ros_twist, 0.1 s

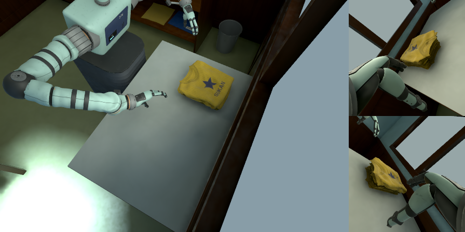R 517 -250 159, 32 38 -87, 56 67 50, 81, tips 13 -10 103, 18 89 104, 4 90 105. L 454 213 167, 18 -11 -98, -83 51 -21, 81, tips 13 11 103, 17 -89 104, 3 -90 105. Base. Camera 791 -589 912, -20 38 -91, 88 48 1

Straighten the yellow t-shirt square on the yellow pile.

finished: true
